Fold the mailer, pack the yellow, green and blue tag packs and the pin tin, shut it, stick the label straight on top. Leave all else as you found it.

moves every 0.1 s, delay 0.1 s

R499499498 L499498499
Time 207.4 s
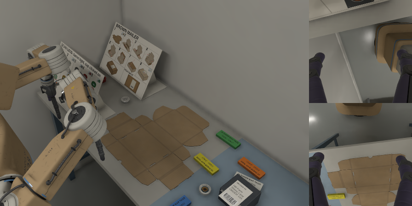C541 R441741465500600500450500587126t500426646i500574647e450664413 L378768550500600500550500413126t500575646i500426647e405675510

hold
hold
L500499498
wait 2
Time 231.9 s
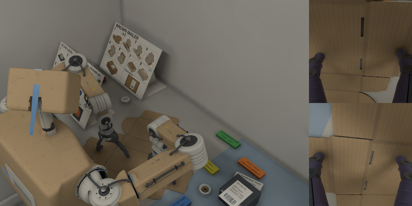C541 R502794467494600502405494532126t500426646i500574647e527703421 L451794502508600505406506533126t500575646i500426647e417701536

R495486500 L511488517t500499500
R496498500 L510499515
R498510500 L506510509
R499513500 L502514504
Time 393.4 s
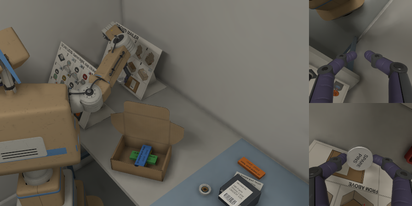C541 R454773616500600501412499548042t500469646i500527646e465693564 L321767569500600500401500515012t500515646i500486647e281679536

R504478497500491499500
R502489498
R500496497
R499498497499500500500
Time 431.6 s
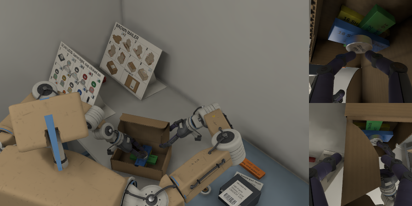C541 R511764494432571520471500404086t500450645i500553646e556699421 L485780490563575521468500595015t500516647i500484647e394705493

R531499489t500508503i500490501 L497495499t500500501i500501500
R525498490i500491501 L497488499t500499500
R515498492t500505501 L498483499
R506498495t500502500
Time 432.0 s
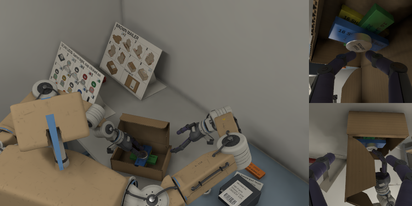C541 R523764489432570520471500404089t500447646i500553646e559698416 L485778490561577520468500595015t500516647i500485647e394703493

Li500500499
hold
hold
hold
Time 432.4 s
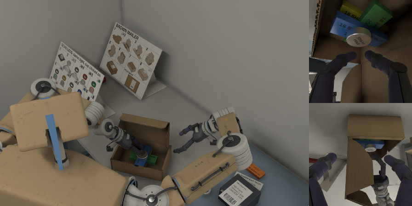C541 R525764488432571520471500404086t500449646i500551647e559698416 L485776490561577520468500595014t500516646i500486647e394701492

L498498499
R498499499
hold
hold
R499491501501500498500i500498500 L485497494t500502499i500498500e490496503
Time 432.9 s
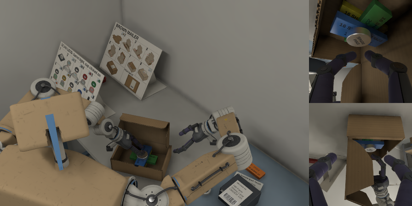C541 R525764488432571520471500404086t500449646i500551647e559698416 L485776490561577520468500595014t500516646i500485646e394701492

R501480504504501495500t500510500i500488500 L471494488500501499500t500514499i500486500e481492506
R502466509507501492500 L464494484t500525500i500474500e477490506
R501455512508501489500t500510500i500488500 L462495484t500530500i500470500e477491505
R495453514509501488500t500506500i500488500 L461496488e474497506
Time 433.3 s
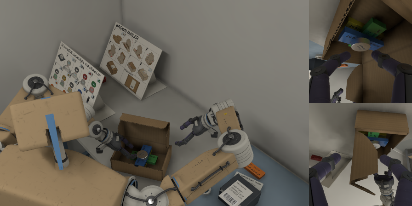C541 R526754491439575526471509405067t500458646i500541647e559693414 L473774485562576520469500595047t500533646i500469647e387698494

R486454514509501489500t500504500i500488500 L461497495e470498506
R475458515508501489500t500511500i500495500 L460499502500500501500t500503500i500495500e463500506
R468463515507502490500i500495500 L461499507500501501500e458503505
R463474514506502493500t500508499i500488497 L470500511500506502500e458506503
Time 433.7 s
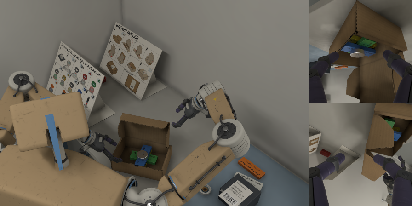C541 R519735499452580537472526407048t500466646i500531647e554681413 L456773484562576520469500595079t500549646i500453647e373696497

R461486513504501495500t500503500i500497500 L481500514500513504500
R461495513503501496500t500509498i500487497 L493499516500520505500
R463500512502501497500t500500501i500504501 L501498517500525506500
R470502509 L505499517500528506500
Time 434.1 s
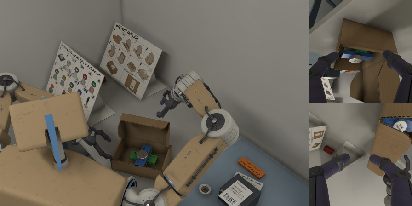C541 R503730505460581542472533410030t500475645i500522645e546675418 L450774490560580506491498600080t500548646i500452647e358698498

R480501506501500499500t500496501 L506499516500527506500
R491500502 L510501509500520505500
L514504502500513503500
L513508498
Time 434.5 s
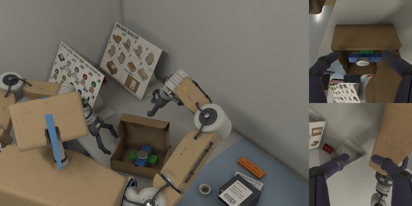C541 R496731508461582542473534410039t500472646i500528646e542675423 L453775496552584486526499597080t500548646i500452647e363698498

L507510498
L502510498500500500500
L500510499
R499499499 L499511499
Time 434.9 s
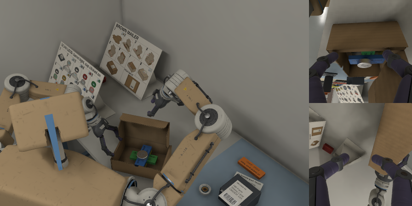C541 R496731507461582543473534410040t500472646i500528646e542675423 L457777495552584484529500596080t500548646i500452646e368700498

L499511498501500501500
hold
hold
L499510498
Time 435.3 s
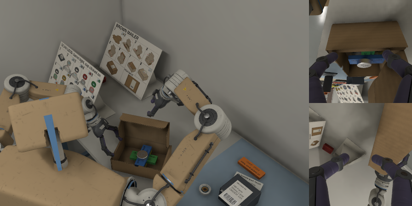C541 R496731508461582543473534410040t500472646i500528646e542675423 L457778496552584484529500596080t500548646i500451646e368700498

Li500502502
R501499499 Lt500502500
hold
R501498500 Lt500502501
hold
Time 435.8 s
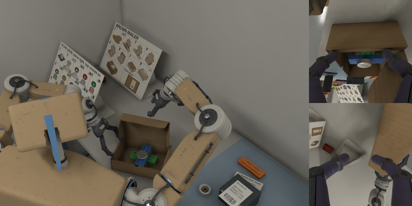C541 R496731508461582543473534410040t500472646i500528646e542675423 L457778496552584484529500596081t500548646i500451646e368700498

Li500502502
Li500503502
R499501498
R498504496498500501500 Li500503502
R496508494496500502500 Lt500502500
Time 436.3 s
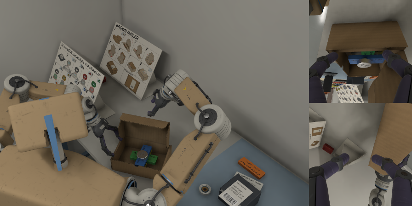C541 R496731508461582543473534410040t500472646i500528646e542675423 L457777496552584484529500596080t500548646i500451646e368700498

R493513491494500502500 Li500503502
R491517489492500502500
R490519489492500502500 Lt500502500
R490520489492500502500
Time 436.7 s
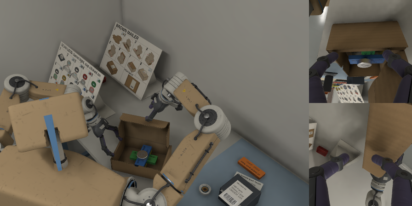C541 R493737504458584536472525407040t500472646i500528646e542677425 L457777496552584484529501596080t500548646i500452647e368700498

R489520489493500502500
R488521488495500502500e501507505
R488522487i500503501
R489523483502500499500
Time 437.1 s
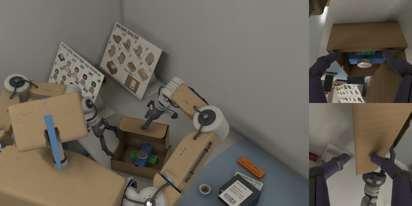C541 R488746499456586527471515405038t500472646i500526646e542680428 L457777495552584483530501596080t500549646i500452647e368700498

R490524478507500498500 Lt500502501
R491522477510500498500i500501501
R493519479509500497500t500506499i500496500
R496511486506500498500t500514497i500485496
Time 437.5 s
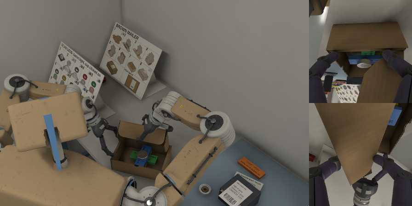C541 R484756492458584534471524407047t500467647i500531647e548685425 L456778496552584484529501596080t500548646i500452647e368700498

R498506492503500499500t500521494i500473491
Rt500524493i500468488
Rt500518494i500477492 Lt500503500i500503501
Rt500513497i500490498 Lt500502500
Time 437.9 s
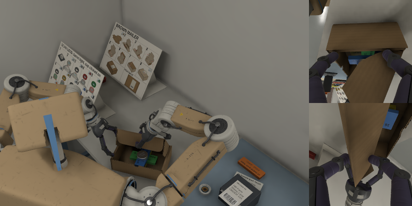C541 R483759488460583539472530409026t500475645i500518644e550686423 L456778496552584484529501596080t500548646i500452647e368700498

Rt500507499i500501502 Lt500497500i500507500
Rt500504499i500504502 Lt500493500i500512500
Rt500502500i500504502 Lt500492500i500513500
Rt500501500i500505502 Lt500494500i500511500
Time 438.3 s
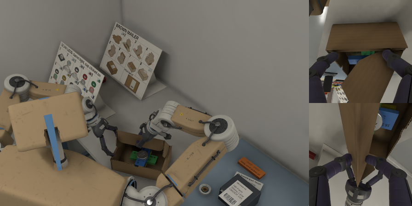C541 R483759488460583539472530409021t500478645i500516644e550686423 L457778496552584484529500596080t500548646i500451646e368700498

Rt500501500i500505502 Lt500496500i500509500
Rt500501500i500504501 Lt500497500i500507501
Rt500500499 Lt500498500i500506501
Li500505501
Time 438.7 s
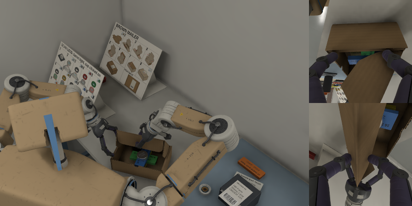C541 R483759488460583539472529409028t500476646i500521646e550686423 L457778496552584484529500596080t500548646i500451646e368700498

Rt500500499 Lt500499500i500504501
Rt500500501i500501500
L500499499500500500500
Rt500501500
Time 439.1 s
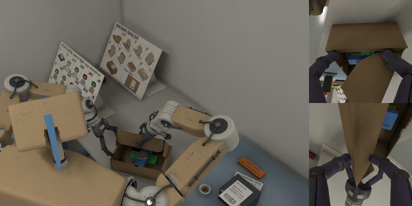C541 R483759488460583539472529409031t500475645i500523646e550686423 L457778496552584484529500596080t500548645i500451645e368700498

Li500502501
hold
L499499499500500500500
hold
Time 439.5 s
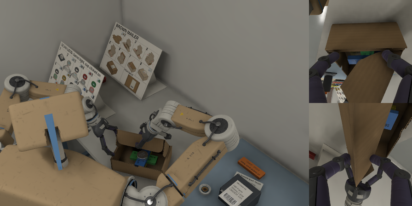C541 R483759488460583539472529409033t500474646i500524646e550686423 L457778496552584484529501596077t500547646i500454646e368700498

L500499499
hold
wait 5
R498507494505500499500
R497516488510499497500 Lt500502501i500499500
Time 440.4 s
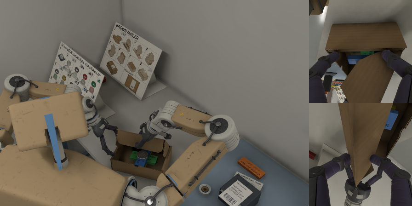C541 R483758488460583539472529409034t500474646i500524646e550686423 L457778496552584484529501596077t500547646i500454647e368700498

R496523483513500496500t500501500 Lt500504501i500497500
R495526481515500495500i500499500 L499499499t500504500i500496500
R495524482514500496500 L497497498501500501500t500503500i500496500
R496520484509500498500 L494495497502500501500
